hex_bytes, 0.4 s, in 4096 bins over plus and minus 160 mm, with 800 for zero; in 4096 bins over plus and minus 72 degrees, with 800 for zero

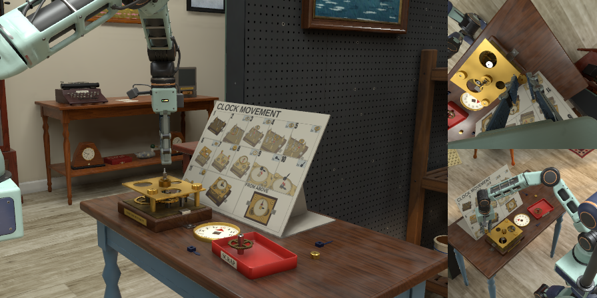R -155 262 1250, 1 100 2, -19 -2 98, 24. Base. Camera 395, 0 19 98, 100 -1 0

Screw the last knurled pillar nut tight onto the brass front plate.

81C6F88847F580B56BDCA800800800
